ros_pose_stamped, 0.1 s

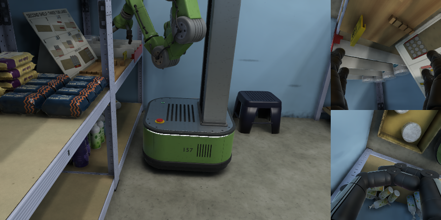R 167 -474 391, 17 -1 -98, -35 93 -8, 0, tips 18 27 96, 18 -3 120, -18 54 147, -18 -54 147. L 392 -85 610, 46 -43 -78, 79 59 13, 126, tips 18 74 147, 18 -74 147, -18 -74 147, -18 74 147. Base. Camera 67 1320 817, 4 -92 -39, -100 -5 3
right_pose: {position: {x: 0.1672, y: -0.4739, z: 0.3906}, orientation: {x: -0.183, y: 0.979, z: -0.023, w: 0.085}}
right_gripper: {position: 0.0000}
right_thumb: {thumb_x: 0.0184, thumb_y: 0.0269, thumb_z: 0.0958}
right_index: {index_x: 0.0184, index_y: -0.0026, index_z: 0.1203}
right_middle: {middle_x: -0.0184, middle_y: 0.0545, middle_z: 0.1468}
right_ring: {ring_x: -0.0184, ring_y: -0.0543, ring_z: 0.1467}
left_pose: {position: {x: 0.3919, y: -0.0847, z: 0.6104}, orientation: {x: 0.443, y: 0.832, z: -0.090, w: 0.321}}
left_gripper: {position: 0.1261}
left_thumb: {thumb_x: 0.0184, thumb_y: 0.0740, thumb_z: 0.1465}
left_index: {index_x: 0.0184, index_y: -0.0741, index_z: 0.1467}
left_middle: {middle_x: -0.0184, middle_y: -0.0740, middle_z: 0.1469}
left_ring: {ring_x: -0.0184, ring_y: 0.0735, ring_z: 0.1471}
base: {forward: 0.0000, left: 0.0000, turn_left: 0.000}

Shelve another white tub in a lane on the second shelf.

right_pose: {position: {x: 0.1483, y: -0.4616, z: 0.3254}, orientation: {x: -0.156, y: 0.987, z: -0.009, w: 0.039}}
right_thumb: {thumb_x: 0.0184, thumb_y: 0.0279, thumb_z: 0.0989}
right_index: {index_x: 0.0184, index_y: -0.0118, index_z: 0.1107}
right_middle: {middle_x: -0.0184, middle_y: 0.0545, middle_z: 0.1469}
right_ring: {ring_x: -0.0184, ring_y: -0.0551, ring_z: 0.1472}
left_pose: {position: {x: 0.3918, y: -0.0845, z: 0.6105}, orientation: {x: 0.443, y: 0.832, z: -0.089, w: 0.322}}
left_index: {index_x: 0.0184, index_y: -0.0738, index_z: 0.1468}
left_middle: {middle_x: -0.0184, middle_y: -0.0734, middle_z: 0.1469}
left_ring: {ring_x: -0.0184, ring_y: 0.0744, ring_z: 0.1472}
